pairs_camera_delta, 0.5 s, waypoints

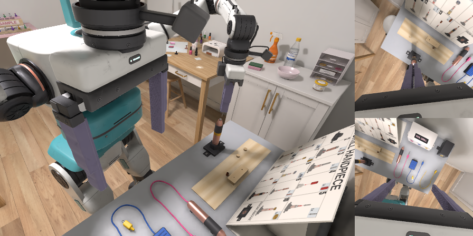R -72 48 313, -4 79 61, -52 51 -69, 128. L 162 -36 684, -4 79 61, -9 60 -79, 4. Base. Camera 588, 4 -79 -61

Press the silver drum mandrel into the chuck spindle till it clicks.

R: position x=+0 y=+0 z=+0 | L: position x=-4 y=+7 z=+5 grip=-4 | base forward=+0 left=+0 turn_left=+0.0
